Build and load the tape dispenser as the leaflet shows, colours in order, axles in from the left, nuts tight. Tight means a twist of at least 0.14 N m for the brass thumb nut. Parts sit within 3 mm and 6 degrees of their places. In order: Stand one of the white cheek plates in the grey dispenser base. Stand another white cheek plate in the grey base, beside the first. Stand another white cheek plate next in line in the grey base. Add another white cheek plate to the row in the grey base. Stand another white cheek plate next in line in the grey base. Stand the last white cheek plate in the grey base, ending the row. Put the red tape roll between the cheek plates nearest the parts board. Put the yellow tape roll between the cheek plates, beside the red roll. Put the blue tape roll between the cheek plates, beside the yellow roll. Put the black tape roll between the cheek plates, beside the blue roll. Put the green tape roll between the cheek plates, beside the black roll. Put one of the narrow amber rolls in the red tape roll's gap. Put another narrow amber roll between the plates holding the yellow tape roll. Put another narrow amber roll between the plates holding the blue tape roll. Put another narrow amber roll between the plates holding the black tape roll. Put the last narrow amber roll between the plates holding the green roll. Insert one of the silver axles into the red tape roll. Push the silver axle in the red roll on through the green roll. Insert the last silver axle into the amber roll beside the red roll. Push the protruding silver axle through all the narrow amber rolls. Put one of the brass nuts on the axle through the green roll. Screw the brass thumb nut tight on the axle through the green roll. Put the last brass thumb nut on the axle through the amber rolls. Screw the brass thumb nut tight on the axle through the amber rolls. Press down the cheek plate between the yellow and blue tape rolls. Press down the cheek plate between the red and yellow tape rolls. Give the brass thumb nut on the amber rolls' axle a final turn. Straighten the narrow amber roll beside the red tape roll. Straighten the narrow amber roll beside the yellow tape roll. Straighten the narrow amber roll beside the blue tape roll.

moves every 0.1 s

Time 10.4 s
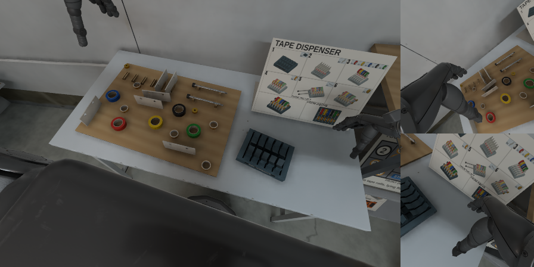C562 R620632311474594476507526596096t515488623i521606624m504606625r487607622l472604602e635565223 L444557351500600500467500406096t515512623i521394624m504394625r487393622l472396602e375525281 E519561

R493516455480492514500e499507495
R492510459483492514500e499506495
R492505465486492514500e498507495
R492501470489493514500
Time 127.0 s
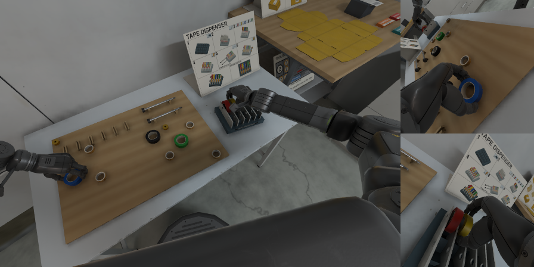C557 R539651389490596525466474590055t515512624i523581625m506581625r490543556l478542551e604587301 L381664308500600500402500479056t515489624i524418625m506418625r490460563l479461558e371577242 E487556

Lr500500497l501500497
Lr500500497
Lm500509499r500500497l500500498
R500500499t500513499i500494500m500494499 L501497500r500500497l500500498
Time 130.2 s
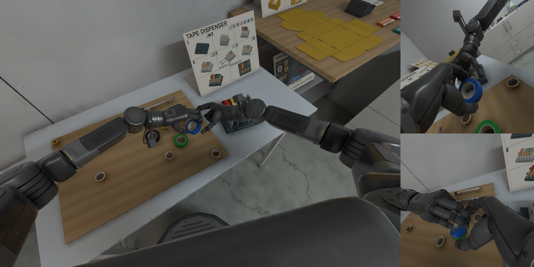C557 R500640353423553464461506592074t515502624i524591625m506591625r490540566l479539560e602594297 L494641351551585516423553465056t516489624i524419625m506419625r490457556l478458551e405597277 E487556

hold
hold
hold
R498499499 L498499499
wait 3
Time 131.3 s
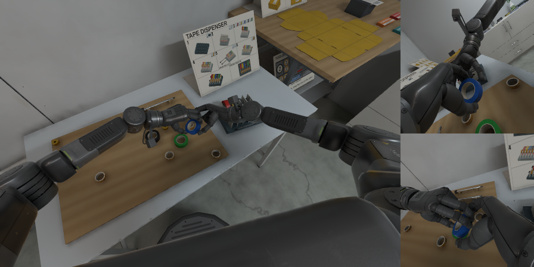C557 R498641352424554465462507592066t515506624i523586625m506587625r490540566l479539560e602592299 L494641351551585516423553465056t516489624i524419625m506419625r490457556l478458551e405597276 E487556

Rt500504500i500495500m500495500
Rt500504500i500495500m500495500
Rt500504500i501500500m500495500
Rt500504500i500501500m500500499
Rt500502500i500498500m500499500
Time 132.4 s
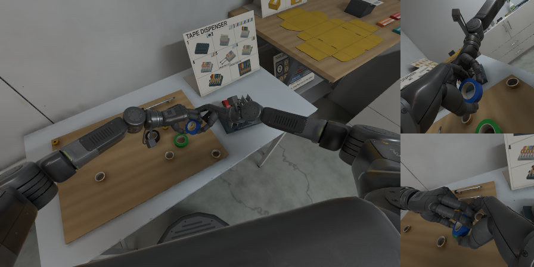C557 R498641352424555465463507592054t515512624i524581625m506581625r490540562l479539556e602592299 L494641351551585516423553465055t516490624i524419625m506419625r490457556l478458551e405597276 E487556

Rr500500497l500500498 L499498499t500496500i500502500m500502500
Rr500501497l500500498 Lt500501500i500499500m500499500
L499498499t500501500i500499500m500499500
Lt500501500i500498500m500498500
Rr500501498l500501498 Lt500502500i500498500m500498500
Lt500505500i500494500m500493500r500501501l500501501
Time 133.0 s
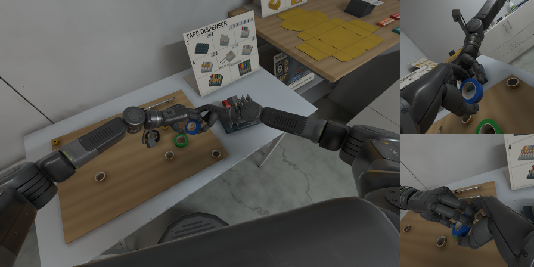C557 R497641352424555465463507592054t515512624i524581625m506581625r490541558l479540552e602592299 L494641351551585516423553465061t516493624i524416625m506417626r490457556l478458551e404597276 E487556

Lt499510500i500489500m500489500r500501502
Rr500501499l500501499 L499498499i500490500m500490500r500502506l501502505
L496492498t499505500r500501504l501501503
R501498500 L490486496r500503504l501501506
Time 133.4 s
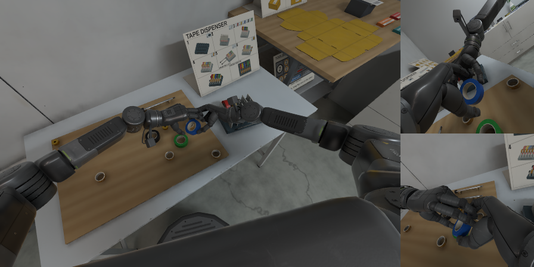C557 R497641352424555465463507592054t515512624i524581625m506581625r490542556l478541551e602592299 L493640350551585516423553465081t515502624i524405625m506406626r490459561l478460555e404596276 E487556

R507495504502500498500 L478482496499501504500r500502503
R516491511505501494500 L466483497498503509500r500501503l500501504
R529487522510502487500 L451494502496506516500e479465507
R540486532515503481500 L441509505495508523500r500499501
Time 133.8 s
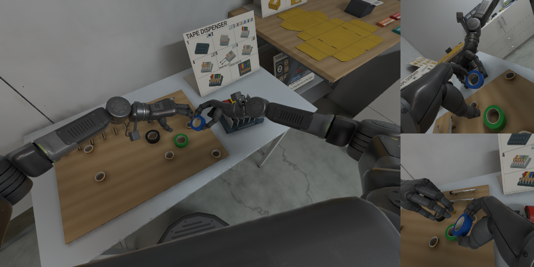C557 R505638357429564470464504593054t515512624i524581625m506581625r490542556l478542551e605587300 L480635350540591512416542467082t515502624i524405625m506405626r490461564l478461559e395587277 E487556

R546486537519503477500 L435517508494509527500r500499501
R547488539520504475500 L438521507494510527500r500499501
R547489539520504474500e508480502 L450526505495508522500r500499502
R546489538521504474500 L467531503496505515500r500500501
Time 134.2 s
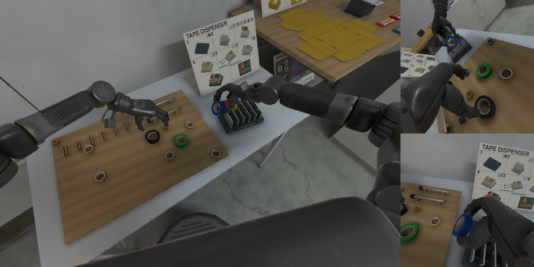C557 R525635374455589494468490594054t515512624i524581625m506581625r490542556l478542551e610576301 L454645353507600502403507476082t515502624i524405625m506405626r490460565l478461559e395578282 E487556

R544490537521503475500 L483529501498503508500e512505507
R542493535519503476500 L495522500e510506504
R532502527514503482500 L499511499
R520511517510502488500
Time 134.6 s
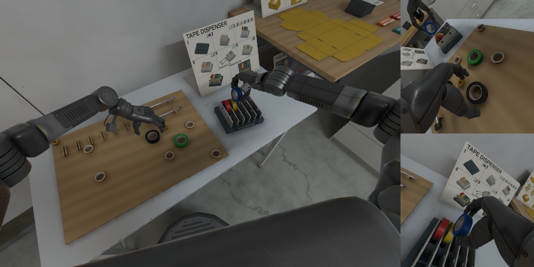C557 R543633389485597520467476591054t515512624i524581625m506581625r490542556l478542551e611574301 L449654353500600500402500479082t515502624i524405625m506405626r490460566l478461559e399580284 E487556

R508515506505501494500
R501512501
R499507499
hold
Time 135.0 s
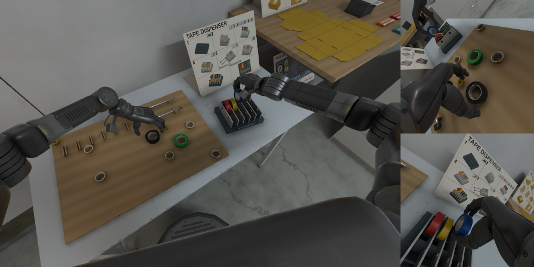C557 R546639392491597524466474591054t515512624i524581625m506581625r490542556l478542551e609577301 L449654353500600500402500479082t515502624i524405625m506405626r490460566l478461559e399580284 E487556

hold
hold
R498499498500501499500 L501508499t500495500i500506500m500505500
R498500498 L501518499
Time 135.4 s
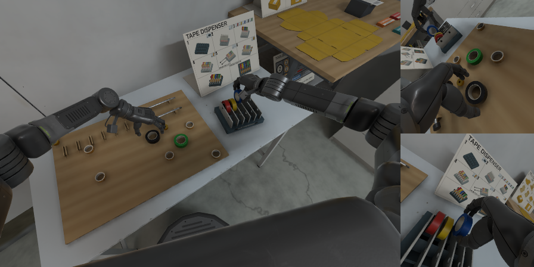C557 R545639392491597524467474591054t515512624i524581625m506581625r490542556l478542551e609578301 L450657353500600500402500479077t515500624i524408625m506408626r490460566l478461559e399581284 E487556

R498502498 L501521498t500495500i500505500m500505500
R499504499 L500516499501499500500t500495500i500505500m500505500
R499510499501500500500 L500509499t500495500i500506500m500505500
R499516499 L500505499t500495500m500505500
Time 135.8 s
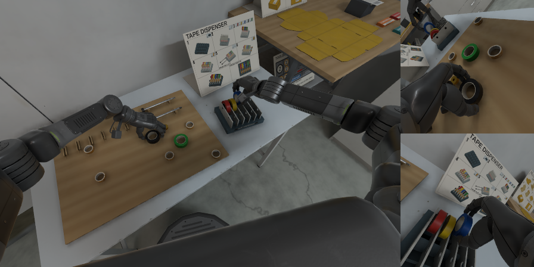C557 R545643391492597525467474591054t515512624i524581625m506581625r490542556l478542551e608579301 L450663353500600500402500478064t515493624i524415625m506414626r490460566l478461559e402585284 E487556

R499520498 Lt500495500i500505500m500505500
R499519499 Lt500495500i500505500m500505500
R500514499 Lt500495500i500505500m500505500
R499507499 Lt500498500i500501500m500501499
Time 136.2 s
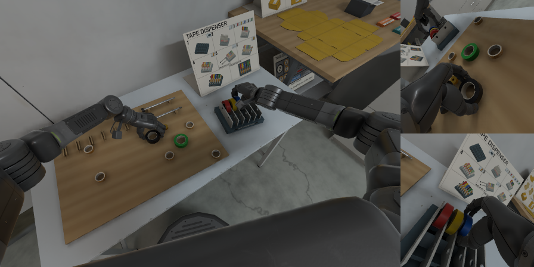C557 R545650391492597525467474591054t515512624i524581625m506581625r490542556l478542551e606584301 L450663353500600500402500478058t515491624i524418625m506418626r490460566l478461559e403585284 E487556

Lt501491500i499503500m500503499r500500499l501500499
Lt501485499i499506500m500506499r500500497l501500497
Lt501483499i499508500m500507499
Lt501483498i499509499m500509498r500500497l501500497
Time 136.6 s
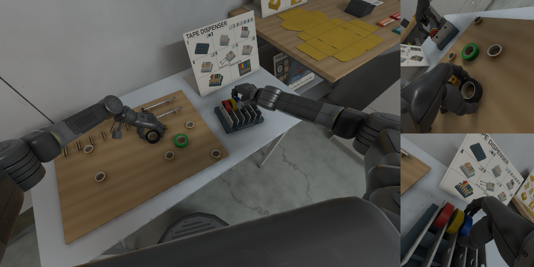C557 R545651391492597525467474591054t515512624i524581625m506581625r490542556l478542551e606584301 L450663353500600500402500478056t515489624i524418626m506418625r490460563l479461557e403585284 E487556

L499499499i499510499r500500497l501499497
Lr500500497
Lm500508499r500500497l500500498
Lt500483498i500509499r500500497l500500498
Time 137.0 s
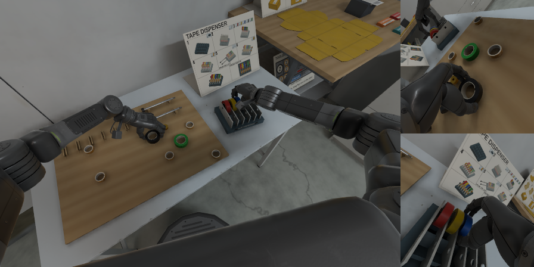C557 R545651391492597525467474591054t515512624i524581625m506581625r490542556l478542551e606584301 L450663353500600500402500478056t515490624i524419625m506418625r491460560l479460554e403585284 E487556

R500499499t500512499i499494500m500494499 L500497498
Rt500504500i500498500m500498500 L500491498
R500500499t500499500i500501500m500501500 L500482499500500499500r499499499l500499499
Rt500499500i500501500m500501500 L506471499501499497500
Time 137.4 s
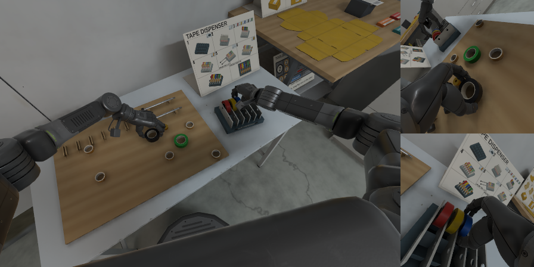C557 R545651391492597525467474591057t515510624i524582625m506582625r490542556l478542551e606584301 L450659353501600501403501478056t514490624i524419625m507418625r490460558l479460552e401584283 E487556

Rt500499500i500502500m500502500 L515463498501498493500e486486497
Rt500498500i500503500m500502500 L534463495503496486500t502483498r500499499l500499499e488494494
R499498499t500495500i500506500m500506500r500499501l500499501 L550468493504493479500e493508489
R499493499t500492500i500508500m500508500r500499504 L561471492505491475500e499520487
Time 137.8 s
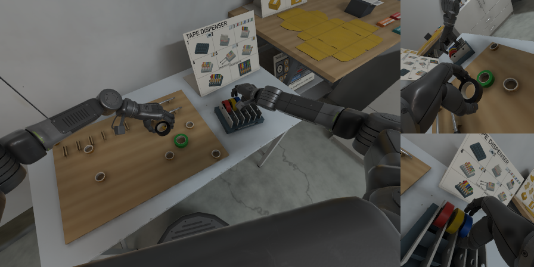C557 R545651391492597525467474591065t515507625i524587625m506586625r490542557l478541551e606584301 L467644352523597506407523471056t515490624i524419625m507418625r490459557l478459551e396582281 E487556

R499485498t500494500l500499504 L563474492505491474500r500498499e505526488
R497473495498500502500r500499507 L559483493505492477500e513530490
R492465491495499506500l501499506 L550494496504494481500e519531493
R480469481489497514500r500499505l501500503 L534504499503496489500e520525496
